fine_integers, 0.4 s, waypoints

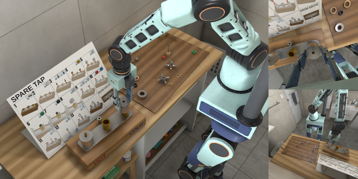R 358 287 158, 0 0 -100, -14 -99 0, 49. Base. Camera -144 858 1126, 40 -51 -76, -79 -61 -1
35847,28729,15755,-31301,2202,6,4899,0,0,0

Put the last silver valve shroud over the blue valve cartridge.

35833,28737,15162,-31345,2125,-35,3847,8,-19,0
